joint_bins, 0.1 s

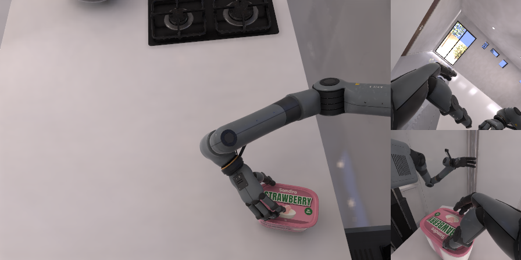R joints 54 39 -35 71 124 -106 -36, 503 -110 119, -69 12 -71, -4 98 20, 72, tips 17 0 124, 27 89 125, 6 89 125, -16 89 121. L joints -22 32 28 137 -101 44 -125, 450 223 274, 47 -86 -19, -88 -47 -4, 96, tips 17 13 122, 29 -106 124, 6 -107 125, -18 -107 121. Torso joints 717. Camera 671 247 1166, 3 -49 -87, -100 6 -7

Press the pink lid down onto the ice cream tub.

127 127 128 127 127 128 127 183 127 129 128 128 128 128 128 128 128 128 128 128 128 128 128 128 128 128 128 255 128 128 128 128 128 128 128 128 128 128 128 128 128
